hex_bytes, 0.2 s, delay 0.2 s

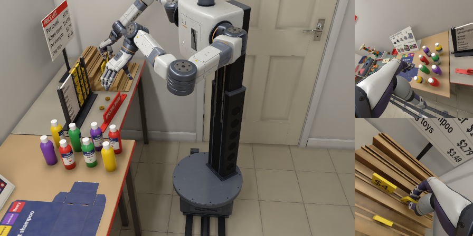R -474 960 1898, -1 100 0, -100 -1 10, 3, tips 16 33 124, 23 51 124, 9 50 126, -10 41 57, -20 38 54. L -267 707 1180, 0 100 0, 86 0 52, 96, tips 15 12 123, 21 -106 124, 4 -106 125, -13 -107 122, -28 -104 102. Base. Camera 1855, -1 61 79, 100 2 0

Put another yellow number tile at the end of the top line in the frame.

90D82862E8067C67E8FFF800800800800800800800800800800800800800800800800800800800800800000800800800800800800800800800800800800800800800800800800
